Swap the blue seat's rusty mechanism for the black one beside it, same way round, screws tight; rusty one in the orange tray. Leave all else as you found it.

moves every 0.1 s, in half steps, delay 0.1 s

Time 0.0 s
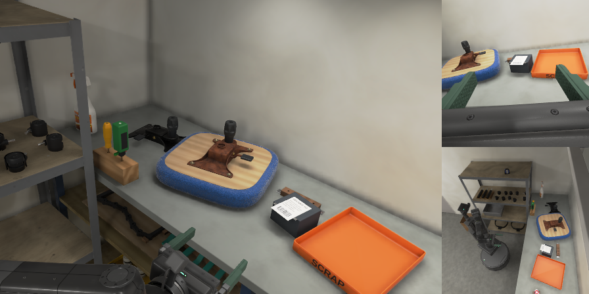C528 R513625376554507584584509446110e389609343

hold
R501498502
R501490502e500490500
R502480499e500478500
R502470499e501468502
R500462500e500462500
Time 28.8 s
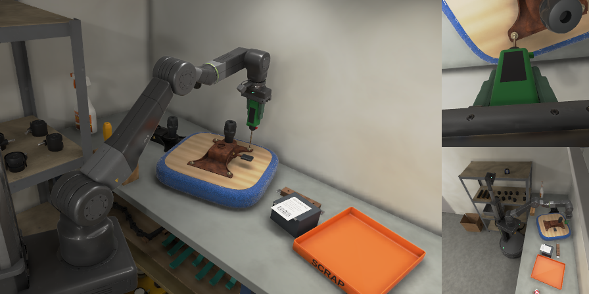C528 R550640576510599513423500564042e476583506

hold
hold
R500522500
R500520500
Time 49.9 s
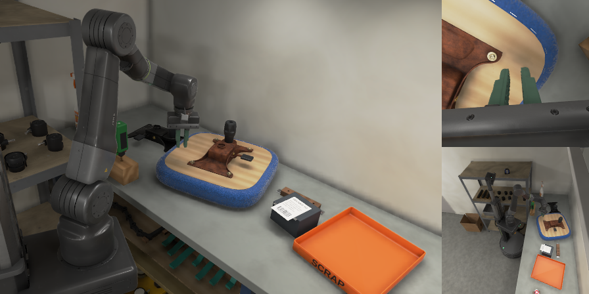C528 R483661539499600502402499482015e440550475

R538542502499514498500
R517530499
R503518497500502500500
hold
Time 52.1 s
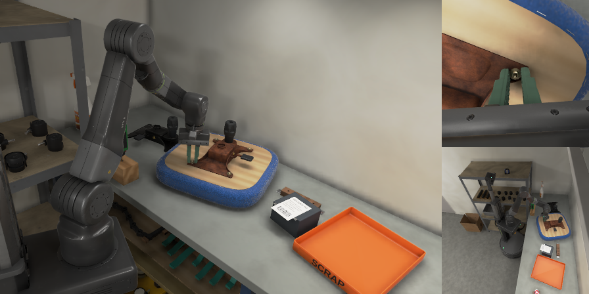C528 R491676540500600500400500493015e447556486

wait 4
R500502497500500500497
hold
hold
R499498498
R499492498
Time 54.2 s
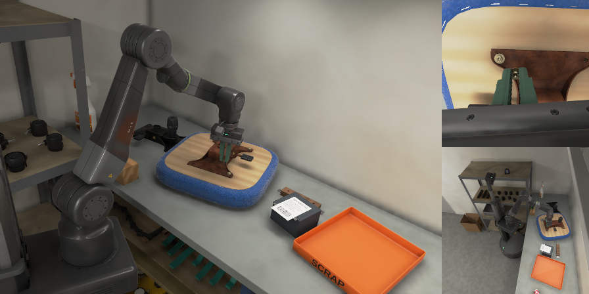C528 R524665528500600500405500532010e459557480

R606504476500538500500
R605508482500536500500
R606510486499536498500
R607514491499536498500
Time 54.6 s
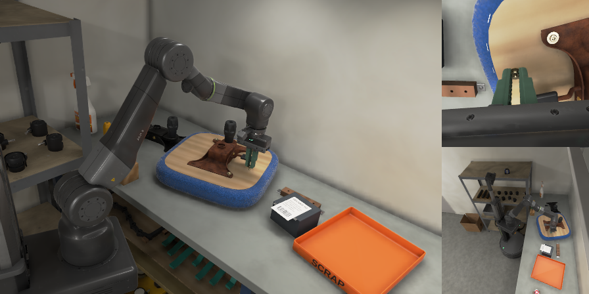C528 R547667523499600500418499557010e474564483

R604520496502536499500
R602526500502536499500
R596532502500534497500
R588540505499530498500
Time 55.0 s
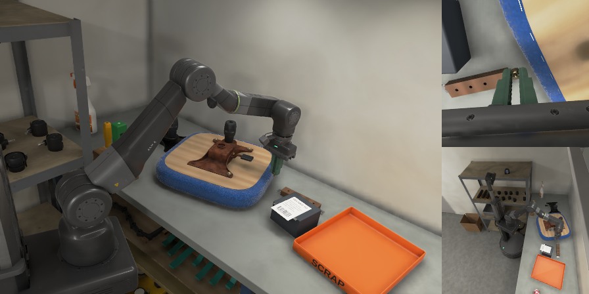C528 R573673523500600500439500579010e493582487

R568540506500522500500
R548538504502516499500
R524526501
R506516500
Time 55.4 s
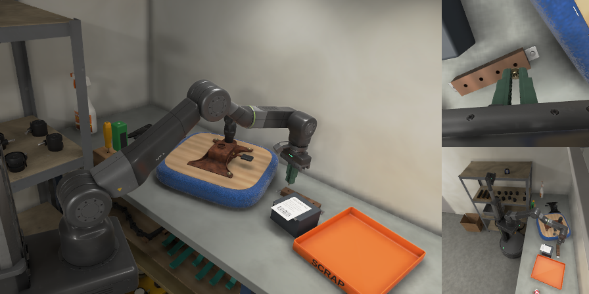C528 R584681524500600500449500586010e502593490

R498506501
hold
hold
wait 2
R499504498
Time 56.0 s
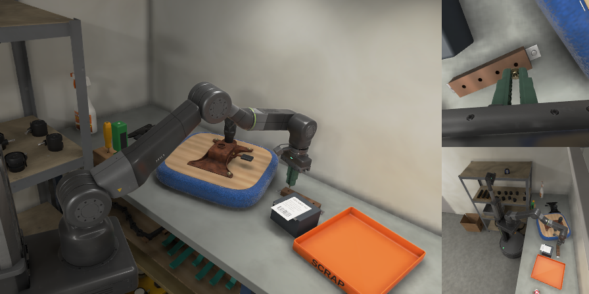C528 R584682524500600500449500586010e503595490

R497512500
R497518500
R497518500
R499514498
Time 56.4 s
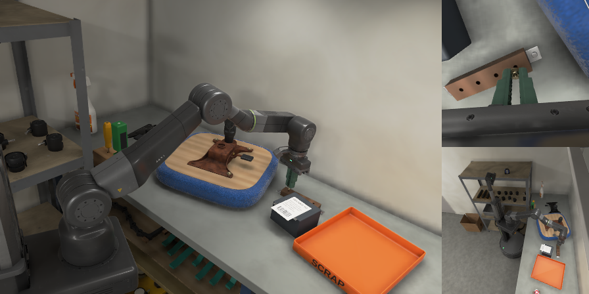C528 R584685524500600500449500586010e503596490

R499508498
R499504498
hold
hold
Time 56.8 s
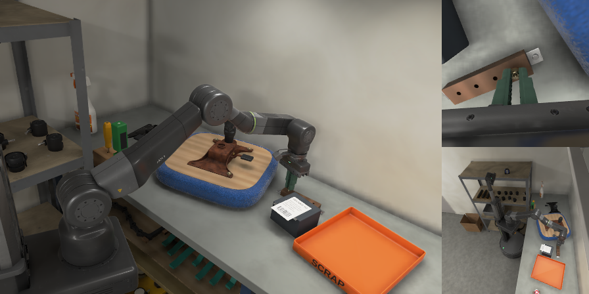C528 R584687524500600500449500586010e503597491

hold
R499502498
R499508498
R497510500
R496510498500502500505
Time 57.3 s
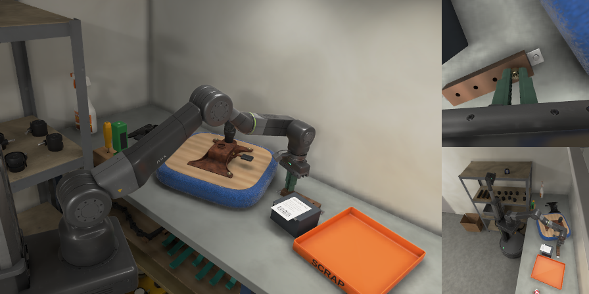C528 R584689524500600500449500586010e504598491

hold
R499500498500500500500
hold
hold
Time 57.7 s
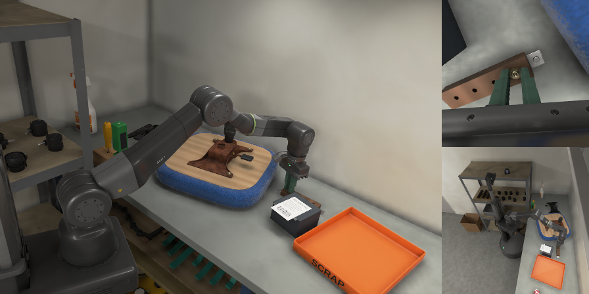C528 R584690524500600500450500586015e504598491

hold
R499492498
R496484498
R486470499
R472456498500498500500
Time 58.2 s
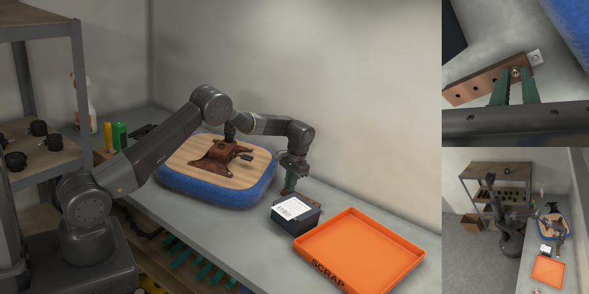C528 R584688524500600500450500586015e503597491

R452444499500496500500
R433442499500496500500
R417448497500494500500
R407458498500494500500
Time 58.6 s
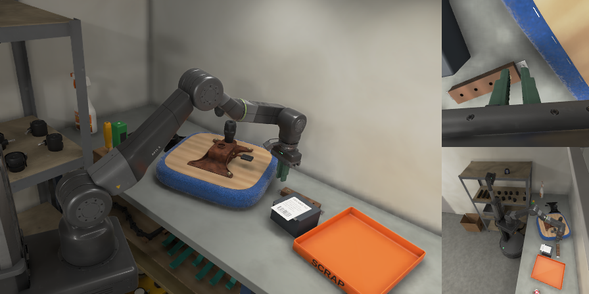C528 R572677524500600500447500585015e495585489

R399470499500494500500
R397480498498492501500
R397484498498492501500
R397484498501494502500
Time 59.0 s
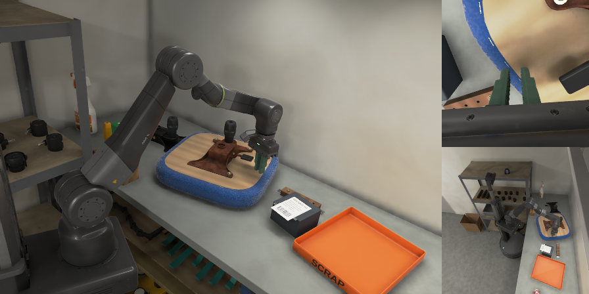C528 R551671524500600500443500582015e480570485

R401486497501494502500
R411492497500494500500
R433504499500494500500
R455512499
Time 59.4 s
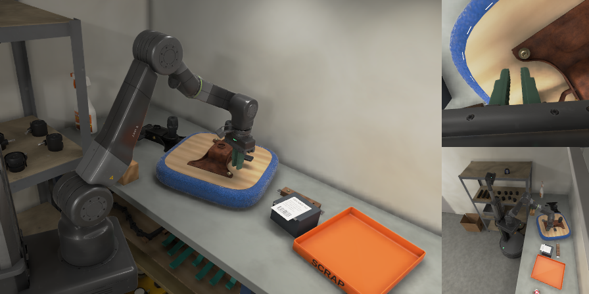C528 R531669524501600500439500579015e467560481

R477514498
R493512498
R499508498
hold
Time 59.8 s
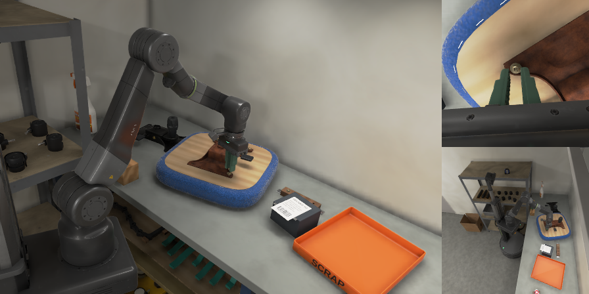C528 R527672524500600500438500579015e464559481

R497498497
hold
hold
R499504498
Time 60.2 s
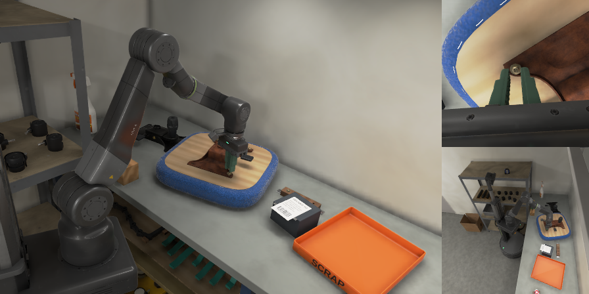C528 R526672524500600500438500579015e464559481

R499508498
R499514498
R499516498
R499514498
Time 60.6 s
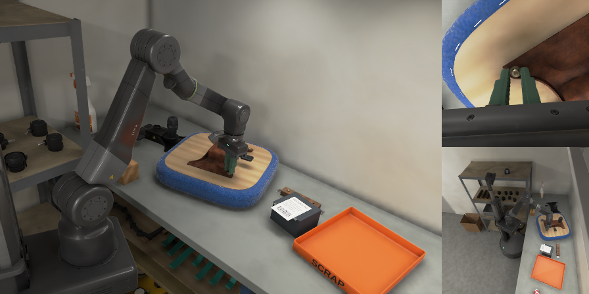C528 R526675524500600500438500579015e465560482

R499508498
hold
R499500498500500500493
hold
hold
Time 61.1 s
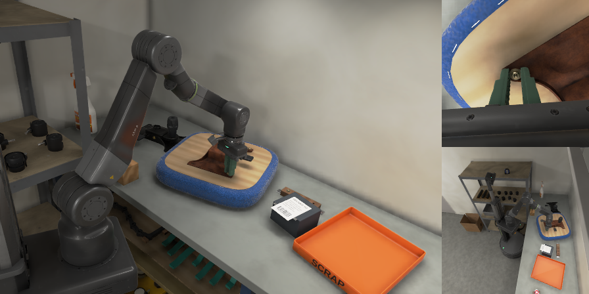C528 R526676524500600500438500579015e466561483

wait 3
R499500498500500500497
hold
hold
R499496498
R499492498
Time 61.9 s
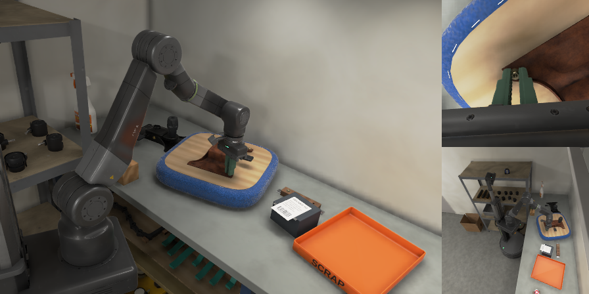C528 R526676524500600500438500579010e466561483

R499484498
R500476497
R503468497
R510464497
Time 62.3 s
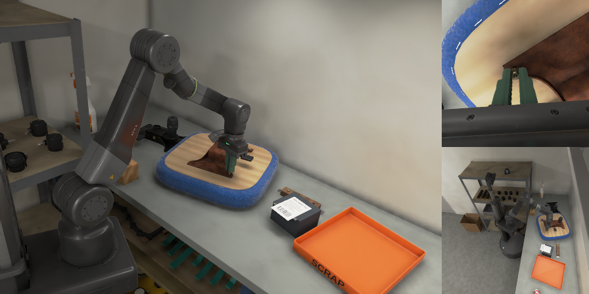C528 R527673524500600500438500579010e465560482

R530466495500502500500
R552474493500506500500
R574488492500508500500
R592498491500508500500
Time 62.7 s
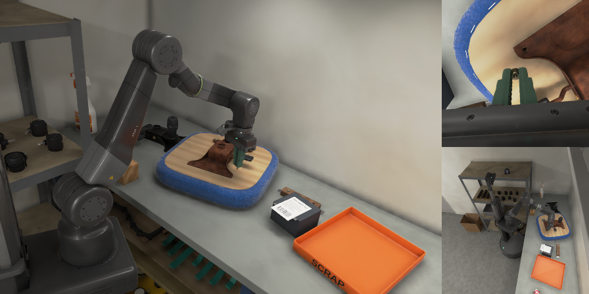C528 R535666524500600500441500580010e466560481

R600508489500508500500
R600512489500510500500
R599514490500510500500
R599516490502510499500
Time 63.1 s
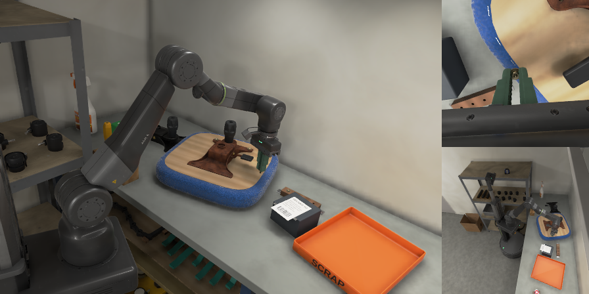C528 R557668522499600500446500584010e480569483

R599522490502510499500
R596526490499508498500
R589532490499508498500
R580534493502508499500
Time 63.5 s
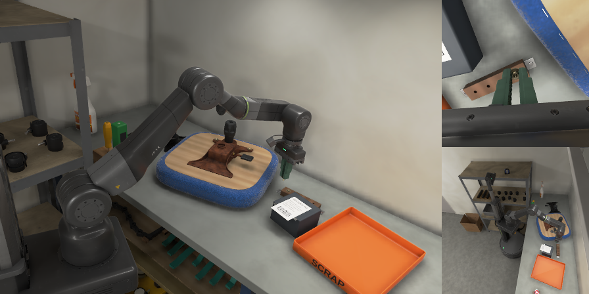C528 R579674520499600500452500588010e495584486

R560534494502506499500
R540530495
R519522497499502498500
R506514498
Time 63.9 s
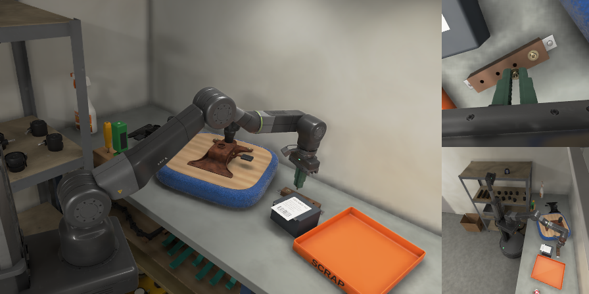C528 R591681519499600500455500590010e506598487

R500506500
R497500500502500499500
hold
R499498498
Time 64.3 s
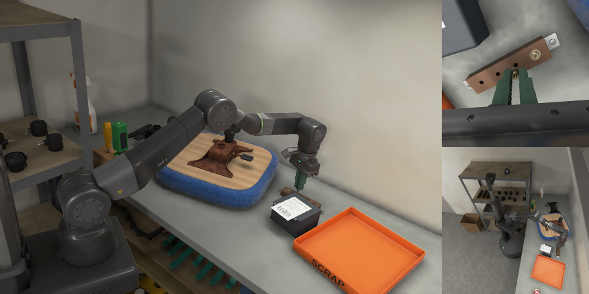C528 R591683519500600500456500590010e507600488

hold
hold
R497504500
R497510500
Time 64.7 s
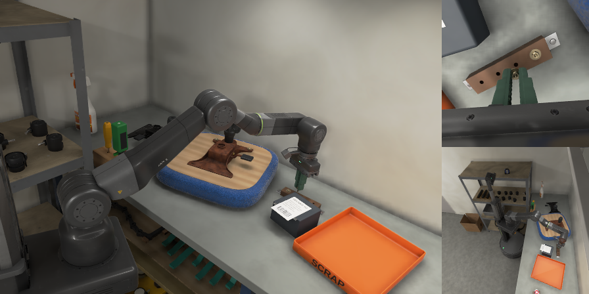C528 R591683519500600500456500590010e507600488

R497516500
R499518498
R499514498
R499510498
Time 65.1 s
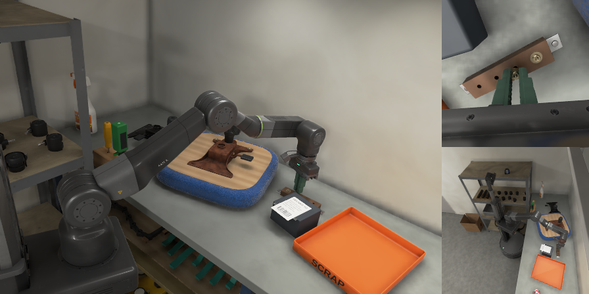C528 R591686519500600500456500590010e507601488

hold
hold
R497498500
hold
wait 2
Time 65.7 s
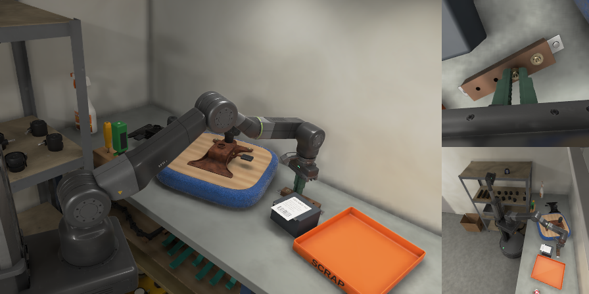C528 R591688519500600500456500590010e508601488

R499502498
R499508498
R499512498
R499510498500500500506
hold
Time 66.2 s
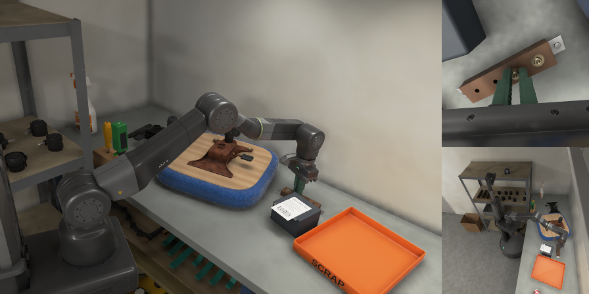C528 R591689519500600500456500590010e508602488

hold
R497498500
hold
hold
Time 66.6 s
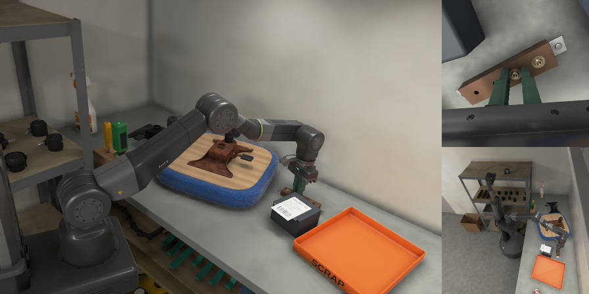C528 R591690519500600500456500590016e508602489

hold
R499492498
R497482500
R491468511500496500500
R481458524500490500500
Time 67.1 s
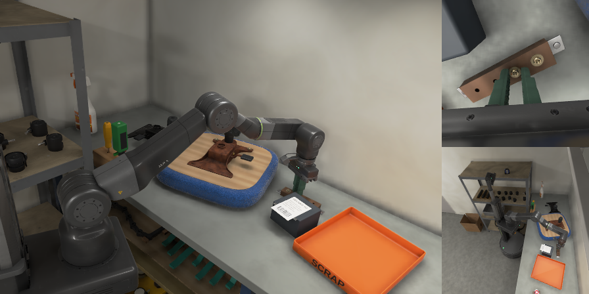C528 R591688519500600500456500590016e508602488

R468450546500482500500
R457446560500476500500
R449446569500474500500
R444448573500472500500
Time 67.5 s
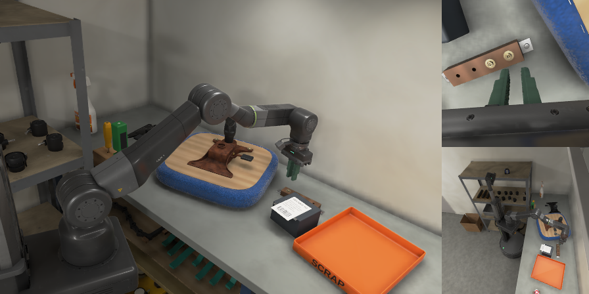C528 R584677530500600500443500582016e502597492

R440448574500470500500
R438448573500470500500
R436448570500470500500
R435450568500468500500
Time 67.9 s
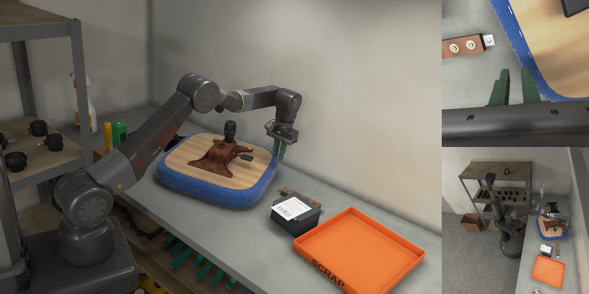C528 R571666546500600500426500568016e494592498

R433448567501468502500
R432448565501470502500
R429448562500470500500
R427448559500470500500
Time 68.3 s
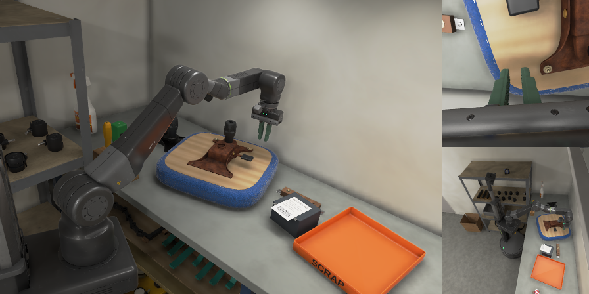C528 R557655561500600500412500548016e485588504

R426450558500470500500
R424456556500468500500
R420464557501468502500
R416474555501468502500
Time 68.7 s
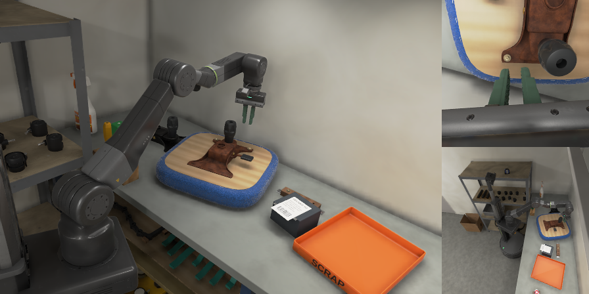C528 R540645575500600500404500526016e475585509

R418494551500470500500
R421516546500472500500
R432544537500474500500
R444564529501480502500
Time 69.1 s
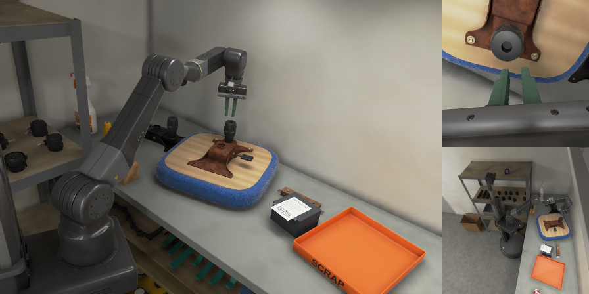C528 R523646586500600500400500504016e466583513

R459580519501486502500
R471588512502490499500
R481580505502494499500
R490562503500496500500
